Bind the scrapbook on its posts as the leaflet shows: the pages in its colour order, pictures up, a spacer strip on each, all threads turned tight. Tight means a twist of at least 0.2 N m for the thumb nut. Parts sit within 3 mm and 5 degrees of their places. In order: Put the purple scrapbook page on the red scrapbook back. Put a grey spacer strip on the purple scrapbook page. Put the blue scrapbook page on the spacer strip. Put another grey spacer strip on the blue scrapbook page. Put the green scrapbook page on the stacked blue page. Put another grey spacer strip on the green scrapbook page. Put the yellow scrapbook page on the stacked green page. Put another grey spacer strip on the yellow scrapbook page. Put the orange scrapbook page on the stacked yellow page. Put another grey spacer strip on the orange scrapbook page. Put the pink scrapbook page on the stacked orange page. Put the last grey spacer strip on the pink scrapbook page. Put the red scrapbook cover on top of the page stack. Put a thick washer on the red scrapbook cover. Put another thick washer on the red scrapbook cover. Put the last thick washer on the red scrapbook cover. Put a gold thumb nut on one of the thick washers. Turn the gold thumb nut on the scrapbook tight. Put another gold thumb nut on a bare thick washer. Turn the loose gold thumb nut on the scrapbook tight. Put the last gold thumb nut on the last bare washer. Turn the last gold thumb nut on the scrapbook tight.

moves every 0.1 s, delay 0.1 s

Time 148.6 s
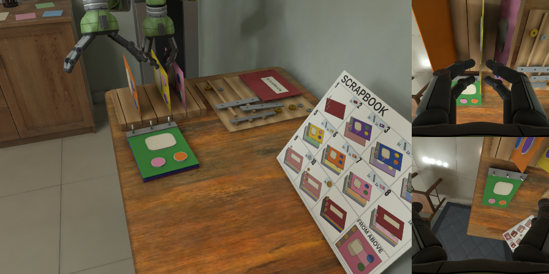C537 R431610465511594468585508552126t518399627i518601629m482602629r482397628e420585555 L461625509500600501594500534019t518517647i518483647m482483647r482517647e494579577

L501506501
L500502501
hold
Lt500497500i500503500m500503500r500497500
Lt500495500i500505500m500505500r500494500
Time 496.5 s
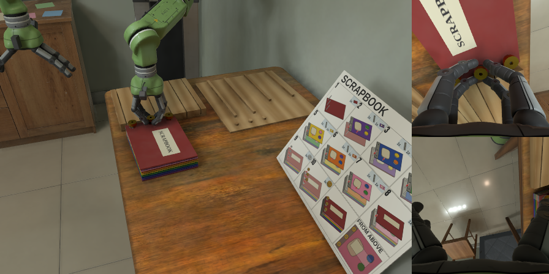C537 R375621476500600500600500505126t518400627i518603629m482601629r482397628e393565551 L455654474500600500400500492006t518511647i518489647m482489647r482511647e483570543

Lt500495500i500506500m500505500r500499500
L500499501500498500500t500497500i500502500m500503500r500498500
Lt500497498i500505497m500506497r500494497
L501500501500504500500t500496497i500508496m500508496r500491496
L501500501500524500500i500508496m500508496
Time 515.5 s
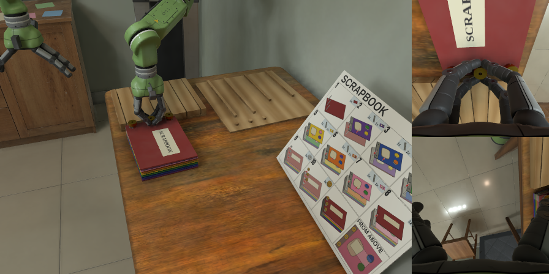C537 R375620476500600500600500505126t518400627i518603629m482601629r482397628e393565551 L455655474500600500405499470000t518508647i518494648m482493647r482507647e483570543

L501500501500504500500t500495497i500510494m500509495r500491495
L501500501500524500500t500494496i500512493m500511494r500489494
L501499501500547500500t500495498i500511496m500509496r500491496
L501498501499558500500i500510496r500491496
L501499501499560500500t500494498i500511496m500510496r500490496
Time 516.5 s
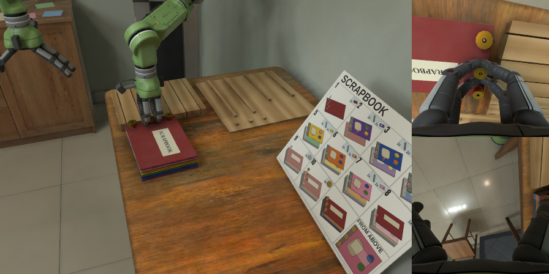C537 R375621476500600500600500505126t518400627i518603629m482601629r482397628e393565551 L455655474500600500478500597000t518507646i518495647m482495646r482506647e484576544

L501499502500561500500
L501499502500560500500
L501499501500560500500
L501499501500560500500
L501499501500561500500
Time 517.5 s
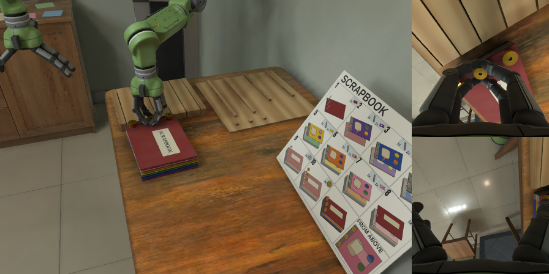C537 R374621476500600500600500505126t518400627i518603629m482601629r482397628e393565551 L455655474500600500592500461000t518507646i518495647m482495646r482506647e484583545

L501499501500560500500
L501499501500560501500
L501499501500561501500
L501499501499561500500
L501498501499560500500
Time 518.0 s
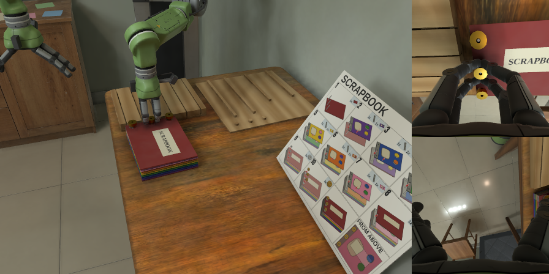C537 R375620476500600500600500505126t518400627i518603629m482601629r482397628e393565551 L455655474500600500518501402000t518506646i518495647m482495646r482506647e484585545

L501499501500560500500t500497498i500508496m500506497r500492496
L501499501500557500500t500503499i500498498m500497499r500501498
L501499501500536500500t500507500i500492499m500491500r500507499
L500499501500514500500i500491500r500507500
Lr500506501e500518500
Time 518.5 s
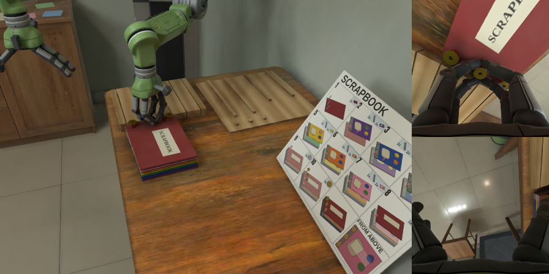C537 R374620476500600500600500505126t518400627i518603629m482601629r482397628e393565551 L455655474500600500437500423007t518512646i518490646m482489646r482511646e484588546

Lm500497501
L501500501500496501500
L501499501499477501500
L501498501499457500500
L501498502500447500500
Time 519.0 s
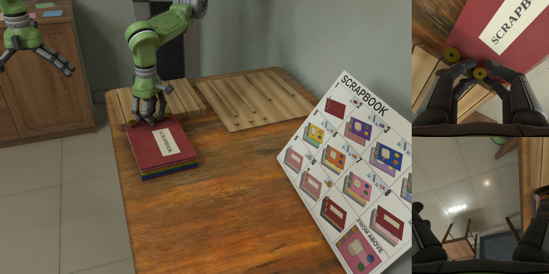C537 R374621476500600500600500505126t518400627i518603629m482601629r482397628e393565551 L455655474500600500455499411012t518514646i518486647m482486647r482514646e484588546

L501498501500445500500
L501498501500443500500
L501498501500444500500
L500499501500444501500
L500499501500444501500t500503500i500497500m500497500r500503500
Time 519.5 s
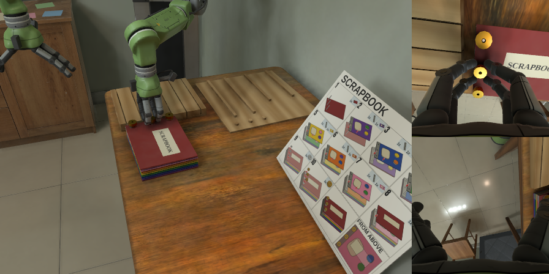C537 R374621476500600500600500505126t518400627i518603629m482601629r482397628e393565551 L455654474500600499552500414012t518514646i518486647m482486647r482514646e484585546

L501499501500444500500t500509500i500491500m500491500r500509500
L501499501500444500500t500509501i500491500m500491500r500509500
L501499501500444501500
L501499501500445501500t500503500
L501499501501444500500
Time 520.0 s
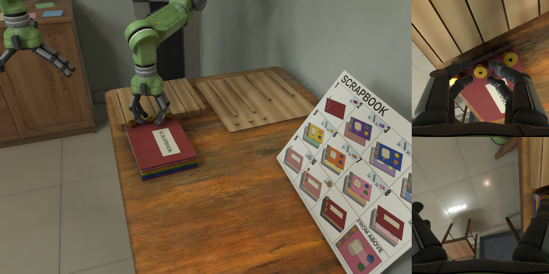C537 R374621476500600500600500505126t518400627i518603629m482601629r482397628e393565551 L455654474500600499600500499029t518523647i518477647m482478647r482522647e484581546

L500499501501444500500
L500500501500444501500
L501499500499448500500
L504499500499467499500
L505498498498487497500
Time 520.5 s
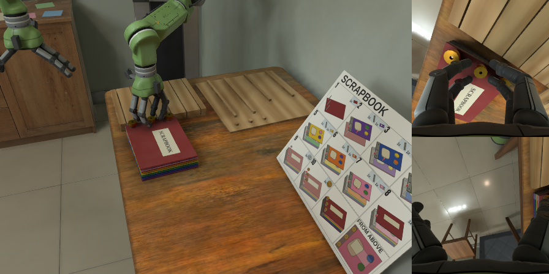C537 R374621476500600500600500505126t518400627i518603629m482601629r482397628e393565551 L455654474500600499558501582031t518524646i518477647m482477647r482523647e484577545

L506500498497498496500
L506499497497500496500
L506499498497500496500
L505499498497500496500
hold
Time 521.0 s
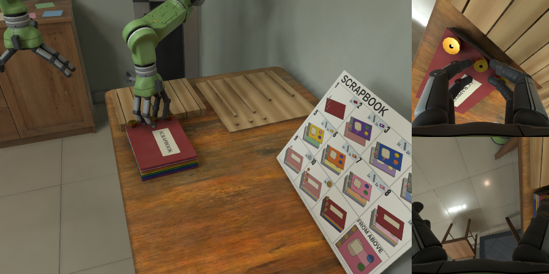C537 R374621476500600500600500505126t518400627i518603629m482601629r482397628e393565551 L458654472507600495554501584031t518524646i518477647m482477647r482523647e483577545

L502499500
hold
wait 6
L500500501500506500500
L500500501500511500500
L500500501500514500500
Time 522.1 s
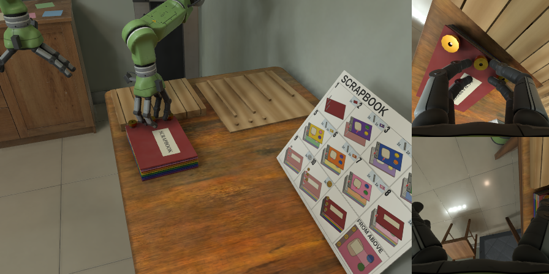C537 R375620476500600500600500505126t518400627i518603629m482601629r482397628e393565551 L458654472508599494556501583031t518524646i518477647m482477647r482523647e483578546

L500499500500513500500
L500499501500508500500
L501499501
hold
Lt500498500i500503500m500503500r500497500
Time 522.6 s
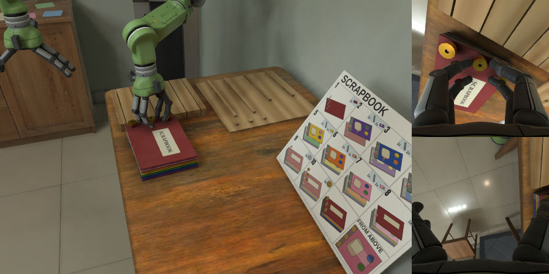C537 R375620476500600500600500505126t518400627i518603629m482601629r482397628e393565551 L458654472507599492569500572031t518524646i518477647m482477647r482523647e484579547

Lt500495500i500505500m500506500r500495500
hold
Lt500495500i500505500m500506500r500495500
Lt500495500i500500499m500506500r500495500
Lt501500500m500506500r500495500
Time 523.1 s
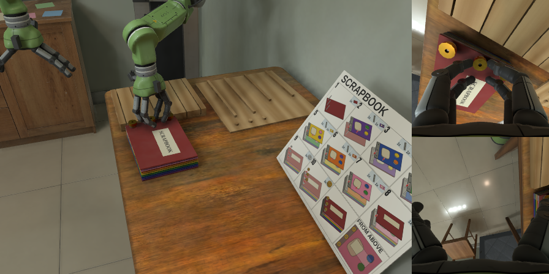C537 R374620476500600500600500505126t518400627i518603629m482601629r482397628e393565551 L458654471507599492569500572022t518518647i518480647m482484647r482517647e484579547

Lt500501500m500506500r500495500
Lr500495500
Lt500496499i500504499m500504498r500497499
Lt500491497i500510497m500509495r500491496
Lt500487495i500517494m500515492r500486493
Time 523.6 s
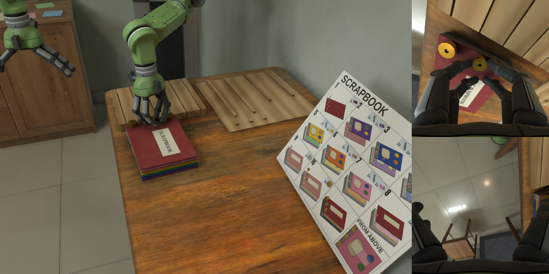C537 R374621476500600500600500505126t518400627i518603629m482601629r482397628e393565551 L458654472507599492569500572023t518518647i518480646m482491646r482511646e484579547

Lt500487495i500518494m500514493r500486493
hold
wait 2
Lt500485494i500520492m500513493r500486493
L500500501t500483493i500524490m500517491r500483491
L501502501t500482492i500525489r500482490
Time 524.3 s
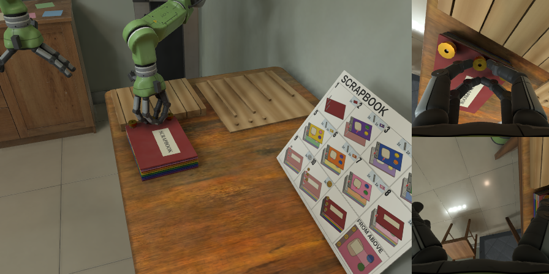C537 R375620476500600500600500505126t518400627i518603629m482601629r482397628e393565551 L458654472507599492569500572019t518516646i518481646m482496643r482507644e484579547

L501503500m500518490
L501504500
hold
L501503501500501500500
L500503500500505500500
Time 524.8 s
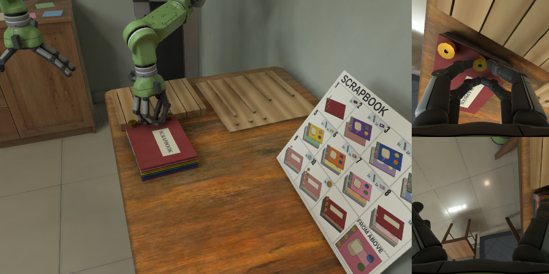C537 R375620476500600500600500505126t518400627i518603629m482601629r482397628e393565551 L458655471507599492569501572019t518516646i518482645m482496643r482507644e484579546

L500503500500509500500
L500503500500511500500
L499503500500512500500
L499502500500512500500
L499502500499512500500
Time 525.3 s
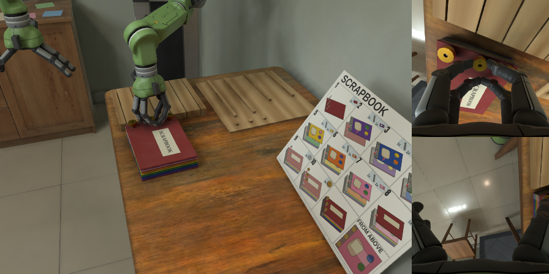C537 R375620476500600500600500505126t518400627i518603629m482601629r482397628e393565551 L458655471505599492581500559018t519516646i518482645m482496643r482507644e484579546

L499503500499512500500
L499503501500511500500
L500502501500507500500
hold
hold
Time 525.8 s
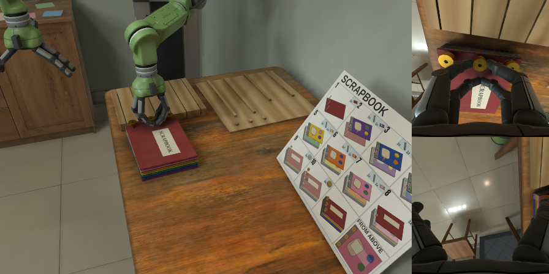C537 R375620476500600500600500505126t518400627i518603629m482601629r482397628e393565551 L457655470504599491589501545018t519516646i518482645m482496643r482507644e484580547

L500502502500501500500t499481492i500526489m500519490r500481490
L500502501500505500500t499480491i500527488m500520489r500480489
L499503501500510500500
L499502501500512500500m500520488r500479488
L499502501500512500500
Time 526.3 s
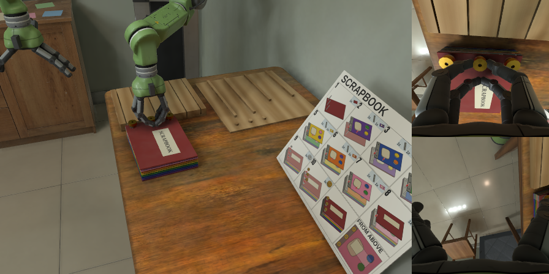C537 R375620476500600500600500505126t518400627i518603629m482601629r482397628e393565551 L457655470503599490593501536018t519516646i518482645m482496643r482507644e484580547

L499503501500513500500
L499502501500513500500
L499502501500512500500
L499503501500511500500
L499503502499508500500
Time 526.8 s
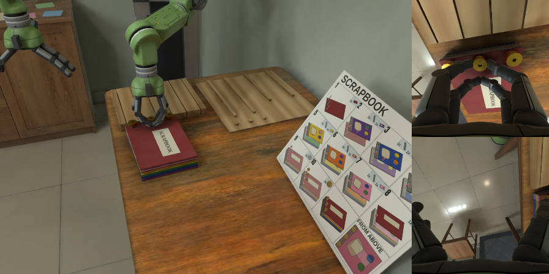C537 R375620476500600500600500505126t518400627i518603629m482601629r482397628e393565551 L456655470501599490599501515018t519516646i518482645m482496643r482507644e484581547

hold
L500503502500501500500
hold
hold
L500503502500501500500
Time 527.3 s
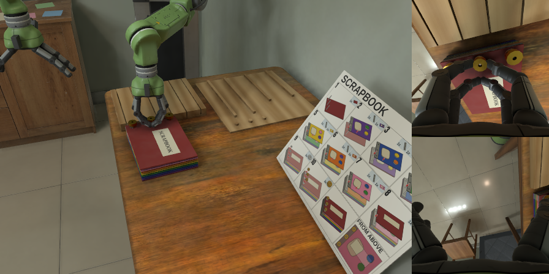C537 R375620476500600500600500505126t518400627i518603629m482601629r482397628e393565551 L456655470500599490599501511018t519516646i518482645m482496643r482507644e485581547

L500503502500505500500
L499503502500510500500
L499503502500512500500
L499503502500513500500
L499503502500513500500
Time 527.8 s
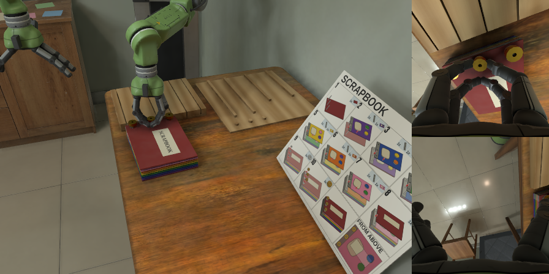C537 R375620476500600500600500505126t518400627i518603629m482601629r482397628e393565551 L455655470499599490600501498018t519516646i518482645m482496643r482507644e485582547

L499503502500512500500
L499502502500512500500
L499502502500512500500
L499503502500508500500
hold
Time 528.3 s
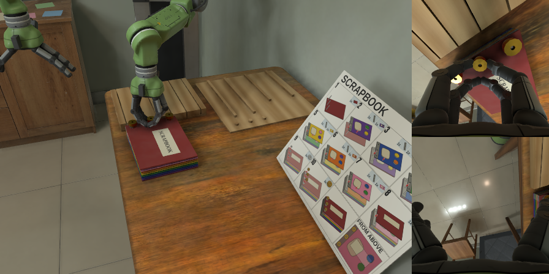C537 R375620476500600500600500505126t518400627i518603629m482601629r482397628e393565551 L454655470497599490597500477018t519516646i518482645m482496643r482507644e485582547

hold
L500503502500502500500
L500503502500506500500
L499502503500510500500
L499503503500512501500
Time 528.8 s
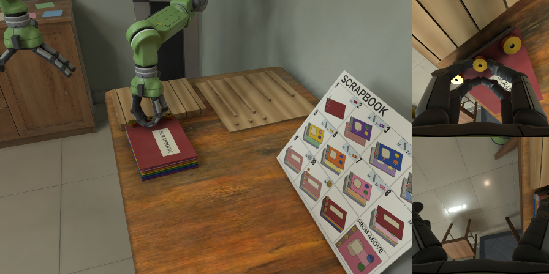C537 R375620476500600500600500505126t518400627i518603629m482601629r482397628e393565551 L454655470497599490595500470018t519516646i518482645m482496643r482507644e485583547

L499503503500513501500
L499503503500513500500
L499503503500513500500
L499503503500512500500i501527487
L499503503500512500500i501527487
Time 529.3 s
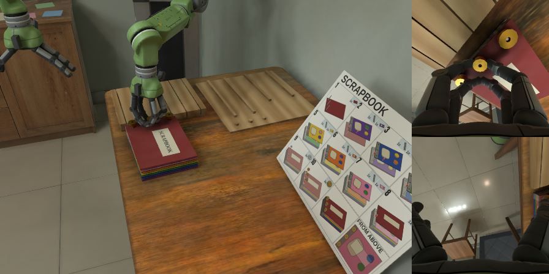C537 R375620476500600500600500505126t518400627i518603629m482601629r482397628e393565551 L453655470495599491588501452018t519516646i518482645m482496643r482507644e485583547

L499503502500508500500i501527487
L500503502i501527487
Li502527487
Li502527487
Li502527487
Li502527487
L500503502500502501500i502527487
L500503503500506501500i502527487
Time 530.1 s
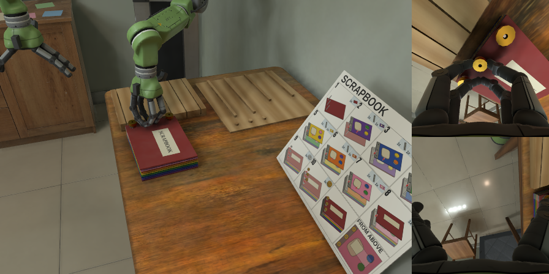C537 R375620476500600500600500505126t518400627i518603629m482601629r482397628e393565551 L453655470494599492583500445018t519516646i518482645m482496643r482507644e485583547

L500502503500509500500i502527488
L500503503500508500500i502527488
Li502527487
Li502527487
Li502527487
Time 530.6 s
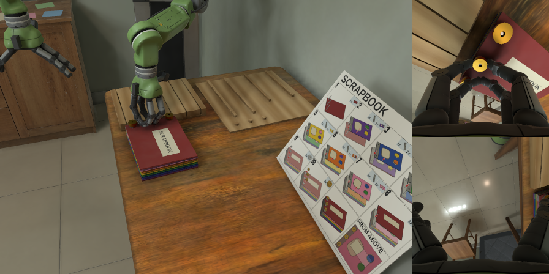C537 R375620476500600500600500505126t518400627i518603629m482601629r482397628e393565551 L452655471493599492578500438018t519516646i518482645m482496643r482507644e485584547

Li502527488
Li502527487
Li502527487
L501502503497505503500i502527487
L501502504494510505500i502527487
L501502505493513507500i503527487
L501503505494513507500i503527487
Li503527487
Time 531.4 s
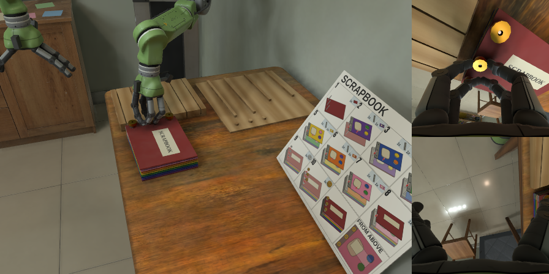C537 R374620476500600500600500505126t518400627i518603629m482601629r482397628e393565551 L452655471485598486569500428018t519516646i518482645m482496643r482507644e489588553

L500504502499504502500i503527487
L500504502i503527487
Li503528487
Li503528487
Li503528487
Li503528487
L500503503500506500500i503528487
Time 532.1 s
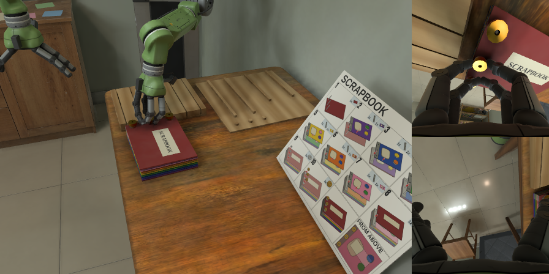C537 R375620476500600500600500505126t518400627i518603629m482601629r482397628e393565551 L452654471482597484566500425019t519516646i518481645m482496643r482507644e489588554

L500503503500510500500i503528487
Li503528487
L499502502500504501500i504528487
Lt499482492i504528487
Li504527487
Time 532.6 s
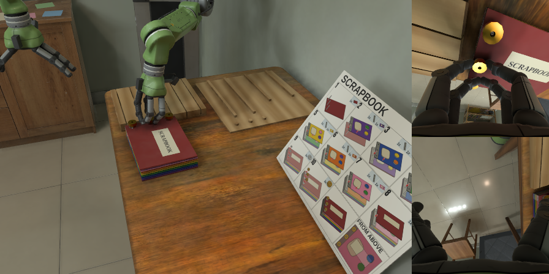C537 R375620476500600500600500505126t518400627i518603629m482601629r482397628e393565551 L452655472481597486559500419017t519515645i518482645m482496643r482507644e490588554

Li504527487
Li504527487
L500500501t500484493i504524489m500518490r500482490
L500500501498500503500t500487495i504520492m500514493r500486493
L499501501496500506500t500489496i504517494m500511495r500489495
L500500502494500509500t499491497i504514495m500508496r500491496
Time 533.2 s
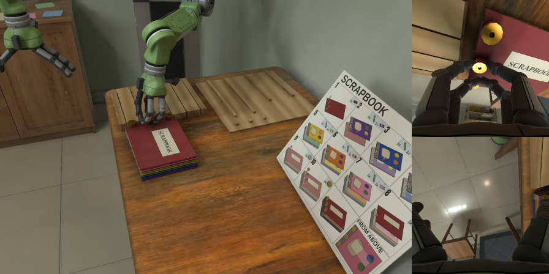C537 R375620476500600500600500505126t518400627i518603629m482601629r482397628e393565551 L452654472479596484559500419017t519515645i518482645m482496643r482507644e490589555

L501500502494500510500t499492498i504513496m500507497r500493497
L501501502495500508500t499493498i504512496m500506497r500494497
L500501502496500506500t500495498i503509497m500504498r500495498
L500501501497500504500t500498499i501503499m500502499r500498499
Lt500501500i500499500m500499500r500500499
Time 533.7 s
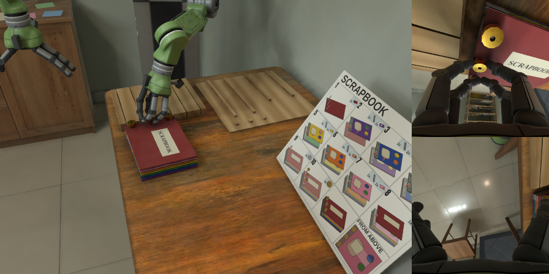C537 R375620476500600500600500505126t518400627i518603629m482601629r482397628e393565551 L453654472467591476559500419018t518515646i518482646m482495644r482508644e494592561

Lt500501500m500499500r500501500
Lt500502500i500499500m500498500r500502500
Lt500503500i500498500m500498500r500502500
Lt500507501i500494500m500492501r500508501
Lt500509501i500493500m500487501r500511501
Lt500510502i500496501m500487502r500511502
Lt500509502i500500501m500490502
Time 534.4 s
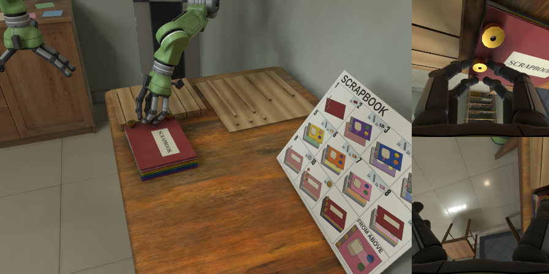C537 R375620476500600500600500505126t518400627i518603629m482601629r482397628e393565551 L452654472466591475559500419028t518520645i518475646m482488645r482515645e494593562

L500500501t500508501i500503500r500504501
L500494501501500499500
L500488501503500497500t500505501m500498500
L499487500505500493500t500498500i500501500r500501500
L499492499508500489500t500494500
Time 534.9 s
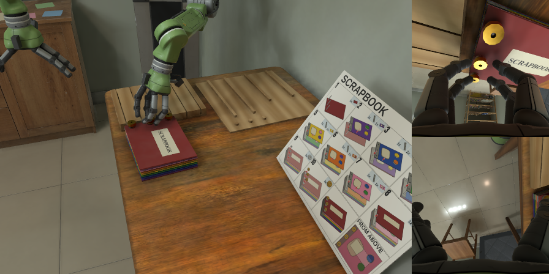C537 R375620476500600500600500505126t518400627i518603629m482601629r482397628e393565551 L452652472468592477559500419037t518529647i518476646m482478647r482522646e494592561

L498496499510500487500
L498496499511500485500t500496500
L498496499510500486500
L498496499508500488500
L499497500506500491500
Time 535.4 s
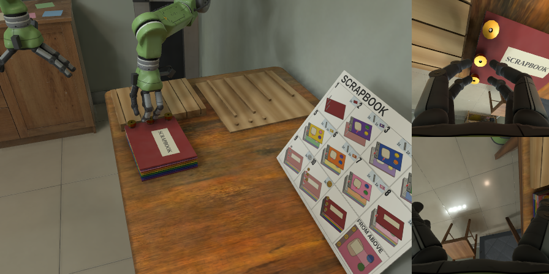C537 R375621476500600500600500505126t518400627i518603629m482601629r482397628e393565551 L452649472489599493559501419031t518523647i518477646m482477646r482523646e486583549

L500497501504500493500
hold
hold
L501500501
hold
